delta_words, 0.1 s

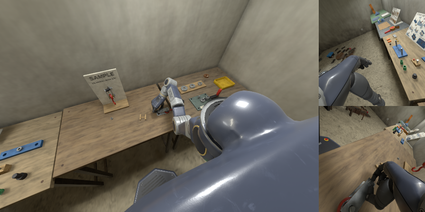R -9 682 469, 0 100 0, -81 0 -59, 5, tips 18 32 106, 19 60 108, 7 44 70, -9 40 62, -21 40 55. L -568 292 -110, -21 97 15, 82 9 57, 96, tips 15 12 123, 21 -106 124, 4 -106 125, -13 -107 122, -28 -104 102. Base. Head -36 53. Camera 1543, 0 80 60, 100 0 0

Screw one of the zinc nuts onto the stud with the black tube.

R right 1 near 1 cw 26 close 3t500501499i501496498m500500497r500500497l500500498 L right 0 B500500500
